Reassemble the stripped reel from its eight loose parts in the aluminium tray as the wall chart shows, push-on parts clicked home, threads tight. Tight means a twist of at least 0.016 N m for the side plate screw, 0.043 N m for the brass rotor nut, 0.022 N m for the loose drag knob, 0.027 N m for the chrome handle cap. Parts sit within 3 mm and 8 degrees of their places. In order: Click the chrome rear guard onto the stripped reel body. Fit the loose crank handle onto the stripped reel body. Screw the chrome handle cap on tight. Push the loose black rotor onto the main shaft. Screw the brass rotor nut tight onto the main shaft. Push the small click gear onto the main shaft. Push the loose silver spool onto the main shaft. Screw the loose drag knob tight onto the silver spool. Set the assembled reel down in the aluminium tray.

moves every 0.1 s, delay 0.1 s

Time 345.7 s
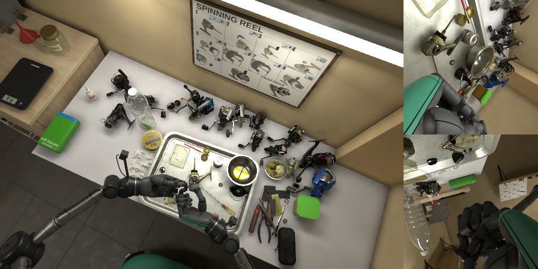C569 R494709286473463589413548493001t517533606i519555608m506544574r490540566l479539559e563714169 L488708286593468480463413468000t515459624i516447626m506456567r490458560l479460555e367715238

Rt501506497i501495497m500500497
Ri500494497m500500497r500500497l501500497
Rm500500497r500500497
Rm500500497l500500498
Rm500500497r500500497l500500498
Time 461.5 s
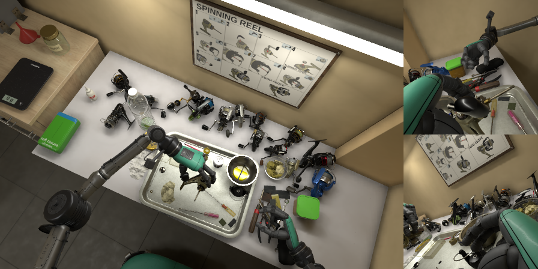C569 R557728262409525533529482594029t515525625i524569625m507569625r490540566l478539560e559719148 L499720292520586452406530516084t514505625i524408626m506402626r490457556l478458551e406690265

R499484500 L491491498485488497500
R497485500 L491491497485488497500
R494486501502500500500t500503500i500498501m499498501 L490491497484488497500
R488487503508500498500t501505499i499499500m499499500 L490492497484488497500
R482487506515499496500t501517496i499493498m499493498r500500498l501500498 L490492497485488497500t502467501
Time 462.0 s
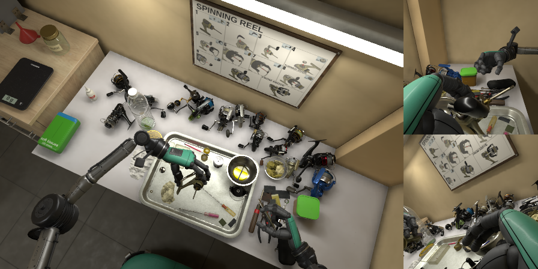C569 R555721262409525534529480594027t515526625i524569626m506569625r490540566l478539560e560718147 L495715290535570437407535487084t514505625i524408626m506402626r490457556l478458551e394696262

R477488508518499496500t500503499i500498499m500499499r500501500l501500500 L490492497485488498500
R474489509519499496500t501510498i499494499m500495499r500500499l500500499 L490491497485488498500e473505491
R472490509520499495500t499492502i500502501m500501501r500500501l500500501 L490492497485488497500e474504491
R472489508520498495500t500501500i500500501m500499500 L490492496485488497500
R472489508520498496500t499492502i501502501m500502501 L490492496485488497500
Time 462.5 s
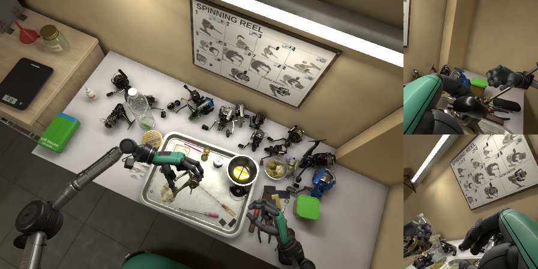C569 R543716267411521539524450583015t515534623i523564625m506564624r490540565l479539559e549728153 L491711288552551431414532459084t514505625i524408626m506402626r490457556l478458551e381699257

R472489509519498496500t500495501 L490492496485488497500
R472490509519499496500i500501500 L490492496485488497500
R472490509519499495500e480510519 L490492496485488497500
R472490509520498495500e481508521 L491492495485488497500
R473489509520498495500e481506522 L491492495485488497500
